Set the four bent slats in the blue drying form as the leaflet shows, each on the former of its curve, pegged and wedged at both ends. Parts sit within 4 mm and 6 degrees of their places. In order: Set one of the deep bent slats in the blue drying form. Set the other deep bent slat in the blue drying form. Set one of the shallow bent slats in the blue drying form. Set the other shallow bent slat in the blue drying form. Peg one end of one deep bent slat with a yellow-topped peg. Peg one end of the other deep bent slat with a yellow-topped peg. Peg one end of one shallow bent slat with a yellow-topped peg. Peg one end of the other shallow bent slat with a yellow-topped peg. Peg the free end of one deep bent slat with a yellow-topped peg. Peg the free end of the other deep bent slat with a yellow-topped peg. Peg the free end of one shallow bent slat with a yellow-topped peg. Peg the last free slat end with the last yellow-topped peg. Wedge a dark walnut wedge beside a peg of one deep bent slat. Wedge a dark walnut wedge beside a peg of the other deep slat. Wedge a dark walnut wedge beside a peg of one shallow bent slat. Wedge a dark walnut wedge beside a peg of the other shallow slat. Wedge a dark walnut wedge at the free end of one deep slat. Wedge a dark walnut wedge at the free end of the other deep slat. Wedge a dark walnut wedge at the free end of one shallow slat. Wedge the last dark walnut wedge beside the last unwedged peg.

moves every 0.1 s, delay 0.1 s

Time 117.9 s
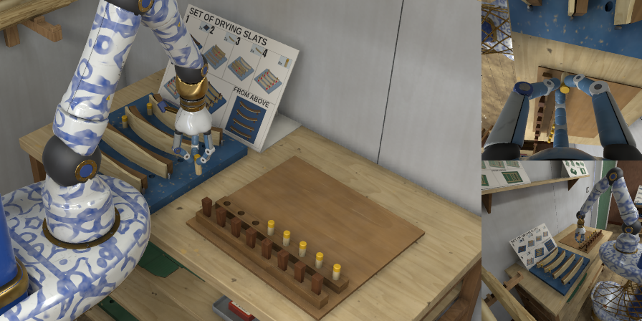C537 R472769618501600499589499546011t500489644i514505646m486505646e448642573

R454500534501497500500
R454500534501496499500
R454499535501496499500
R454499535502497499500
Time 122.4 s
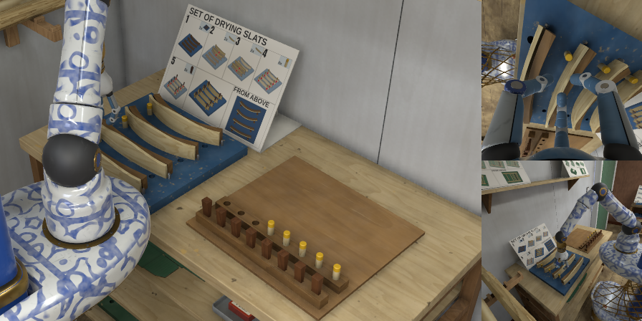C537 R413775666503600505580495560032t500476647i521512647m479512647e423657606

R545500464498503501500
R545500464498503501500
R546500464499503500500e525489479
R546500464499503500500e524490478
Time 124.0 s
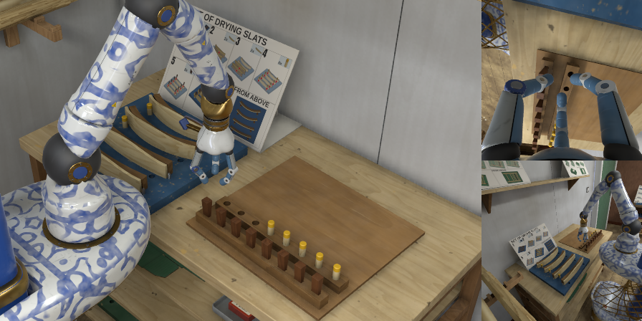C537 R489775603496600499590504544032t500476647i521512647m479512647e459646569

R546500464499503500500
R545499464499503500500e520509479
R543504465499503501500
R540513468499503500500
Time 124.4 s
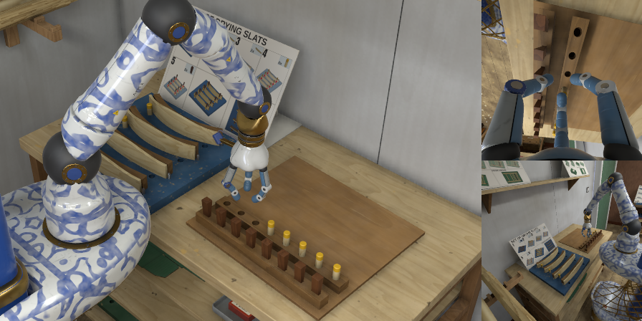C537 R505775589495600498591505541032t500476647i521512647m479512647e467649561

R530519477499503500500
R516521488
R505516496
R500508500
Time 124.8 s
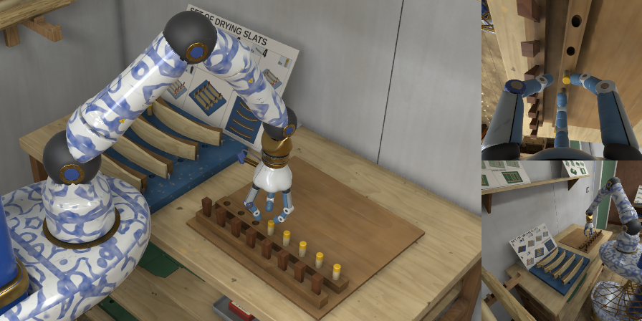C537 R518783579494600497592507537032t500476647i521512647m479512647e477656557

hold
hold
hold
hold
R500505500
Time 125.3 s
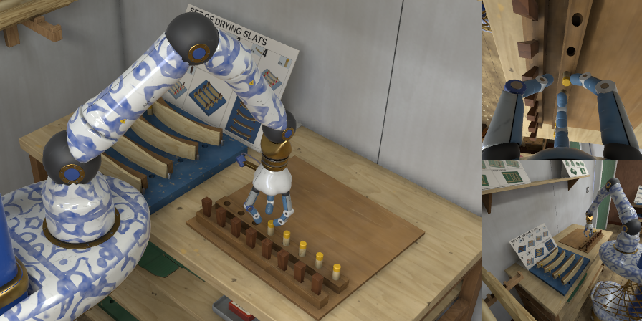C537 R518784579494600497592507537032t500476647i521512647m479512647e478657557

R500511500
R500513500499500499500
R499512500
R499507500
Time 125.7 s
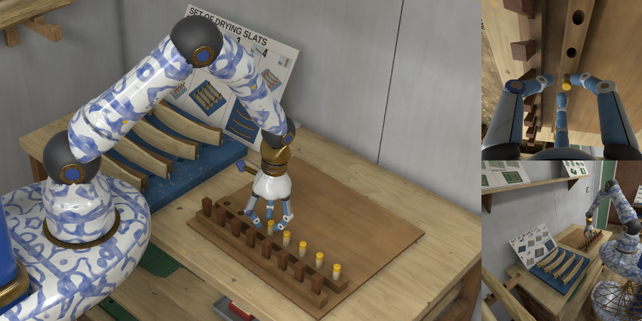C537 R518788579495600496592506538032t500476647i521512647m479512647e479659559

hold
hold
R500500500t500503500i497498500m503498500
Rt500505500i495497500m505497500
Rt500505500
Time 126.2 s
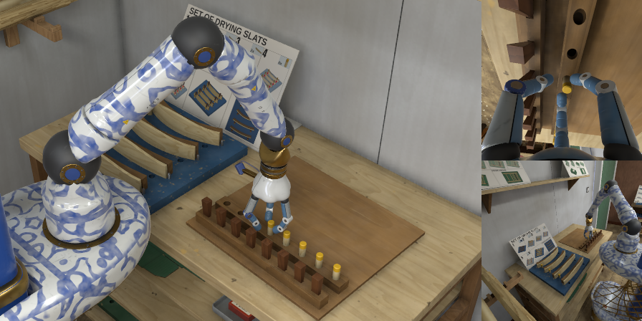C537 R518789579495600496593506537032t500476647i521512647m479512647e480660559

Rt500505500i495497500m505497500
Rt500505500i495497500m505497500
Rt500503499i496497498m504497498
Rt500505498i492496496m507496496
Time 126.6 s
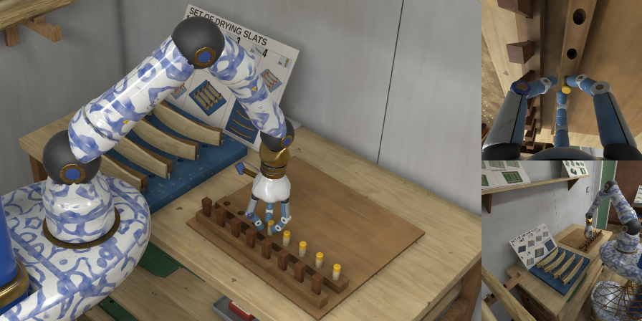C537 R518789579495600496593506537018t500483647i515509647m485509647e480660559

Rt500504498m507497496
R500499500t500504499i492497497m508497497
R500492500t500502499i492497497
R500482500
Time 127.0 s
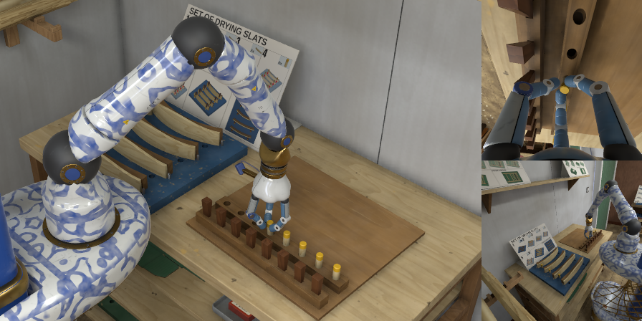C537 R518789579495600496593506537012t500488645i514506646m486506646e480660559

R500467500
R497457501
R485460508500499500500
R471471517500498500500
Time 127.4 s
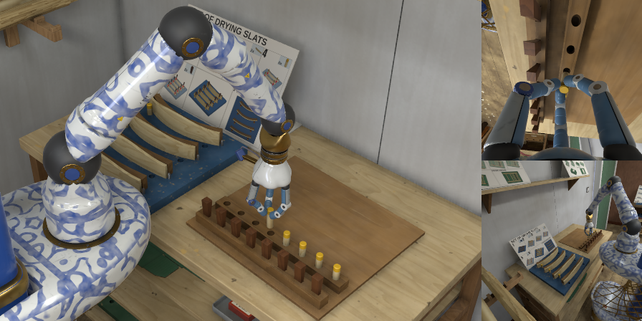C537 R517777579495600496593506537011t500489644i513505646m486505646e473653557

R459484524500497500500
R454494526501497500500
R453499527501497499500
R453500528501497499500
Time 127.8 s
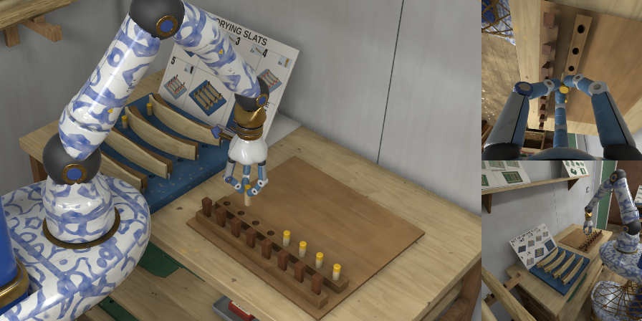C537 R502769588497600497591504541011t500489644i513505646m486505646e461645560

R452500528501497500500
R452500527501497500500
R452500528501497500500
R452500528501497500500e484496510
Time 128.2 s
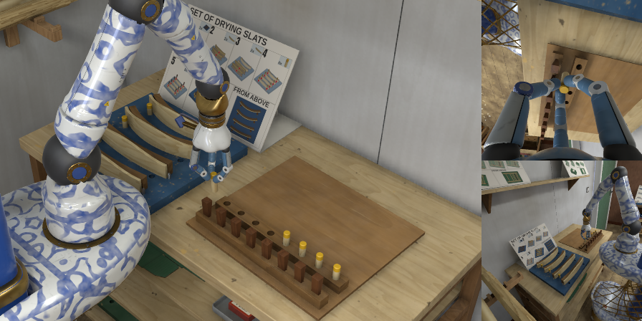C537 R482769600499600498589502545011t500489644i513505646m486505646e452641565

R452500527501497500500e485497511
R452500527501497500500e484498513
R452500528501497499500e484499514
R452500528501497499500
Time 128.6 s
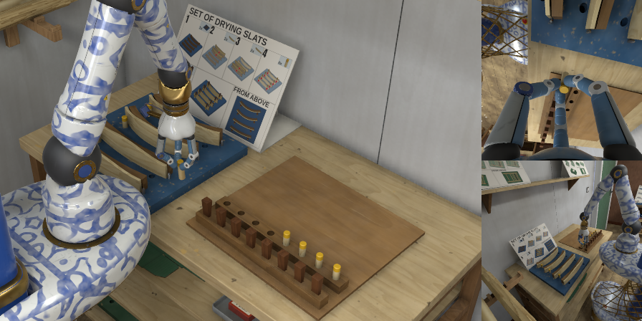C537 R462769612500600498587501549011t500489644i513505646m486505646e444639570

R452499527501497500500
R452499527501497500500
R452500527501497500500
R452500527502497500500
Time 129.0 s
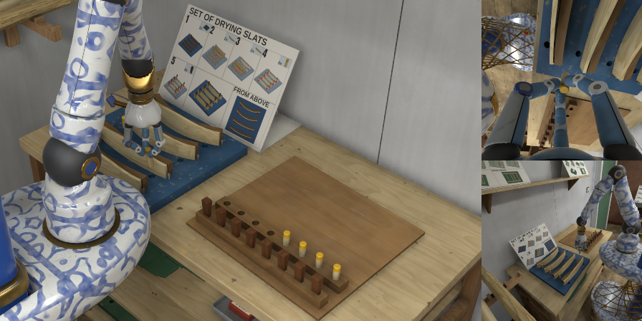C537 R442769624502600499585498552011t500489644i513505646m486505646e437640577

R453500527501498500500
R453499527501497500500
R452500527501497500500
R452500527502497499500
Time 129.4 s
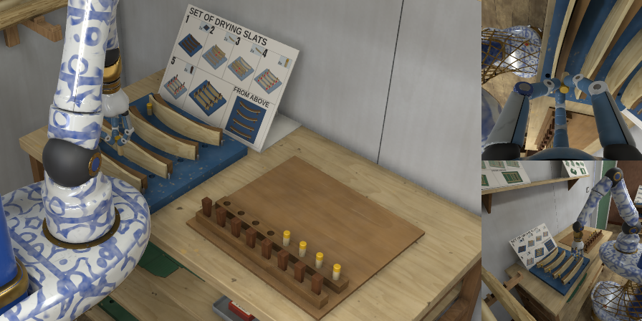C537 R423769636503600501583497556011t500489644i513505646m486505646e430643586

R452500527501497499500
R453500527501497500500
R454502526501497500500
R456506525e481518523
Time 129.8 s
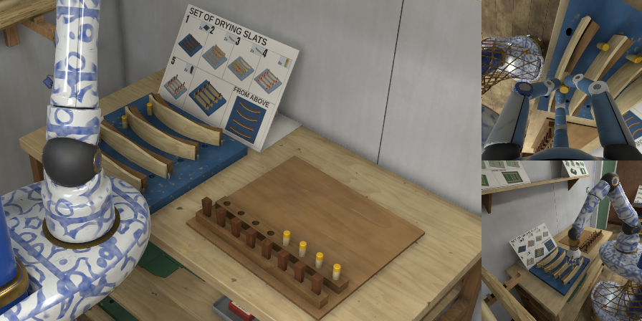C537 R403769648505600502580495559011t500489644i513505646m486505646e421648595

R468521518501498500500e484521525
R482535510e487523524
R493534504e491519518
R498524501501500500500e495513511
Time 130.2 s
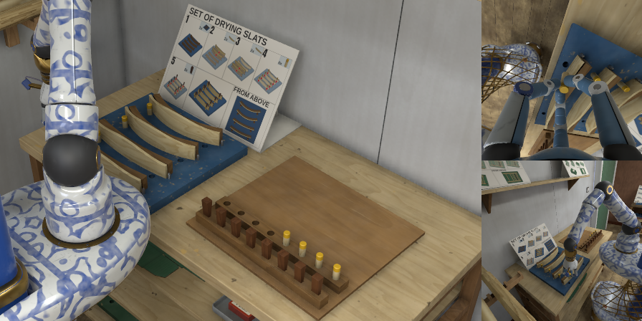C537 R389777656506600502579494562011t500489644i513505646m486505646e414656606

R501512500
hold
hold
R500499499
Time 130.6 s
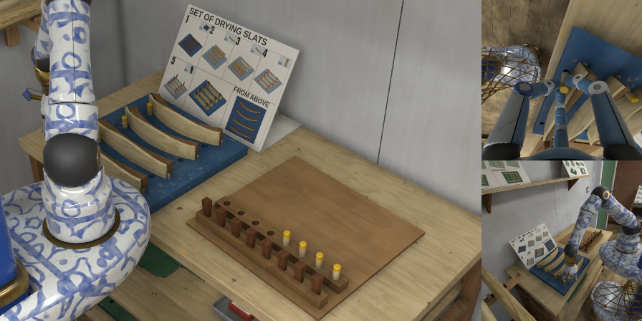C537 R388784657506600503578493562011t500489644i513505646m486505646e412660609

hold
hold
hold
R501503501
R501505502
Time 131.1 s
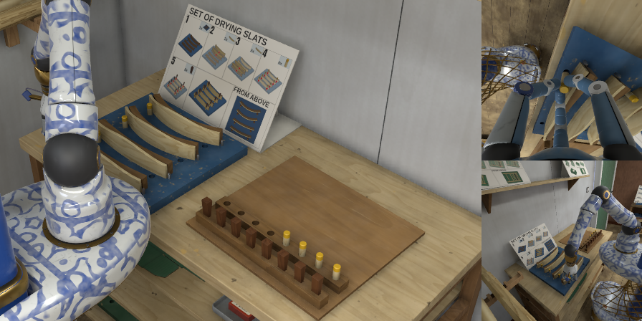C537 R388784657506600503578493562011t500489644i513505646m486505646e412660609

R500507502499501500500
R500506501
R501506500
R501505500
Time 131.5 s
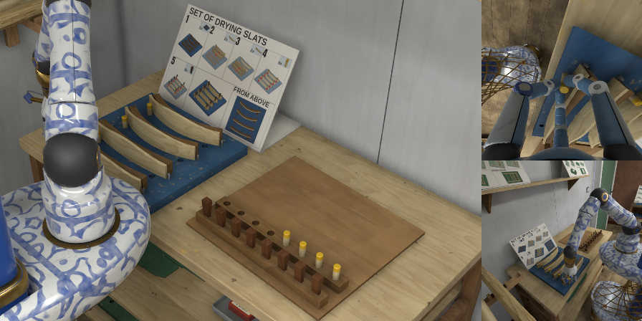C537 R389787657506600502579494561011t500489644i513505646m486505646e412662610

hold
hold
R500500500
hold
hold
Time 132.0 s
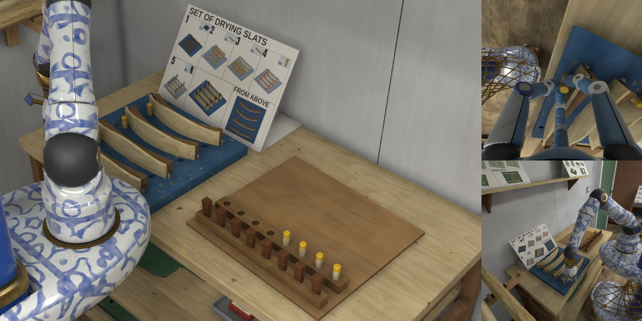C537 R389788657506600502579494561011t500489644i513505646m486505646e412663611

Rt500498501i495500498m505500498
Rt500494502i500503500m500503500
Rt500491502i504505500m497505500
Ri504505500m496505500
Ri504504500m497504500
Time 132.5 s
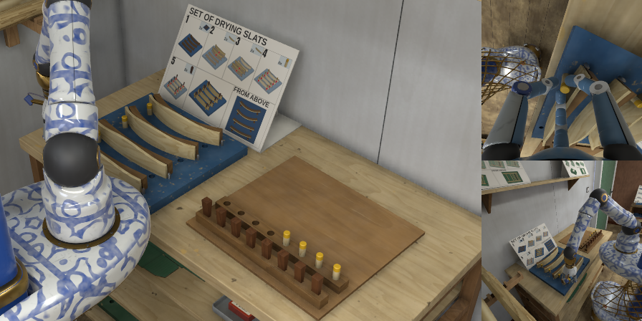C537 R389788657506600502579494561015t500486645i514506647m485507646e412663611

R500498500i502502500m498502500
R500493500t500499500
R501486500m500499500
R503475498
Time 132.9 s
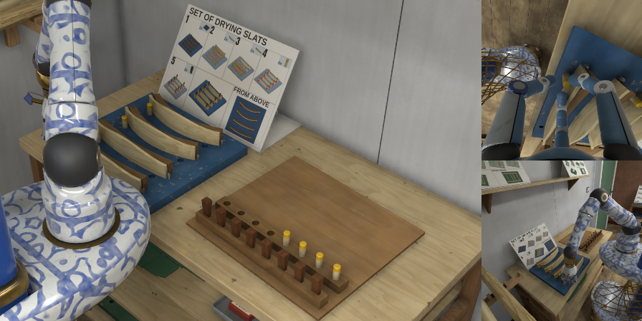C537 R389787657506600502579494561025t500480646i518510646m482511646e412662610

R507468495t500496500i503501500m497501500
R522474486500501500500
R538486478500502500500i502501500
R546495473499502501500
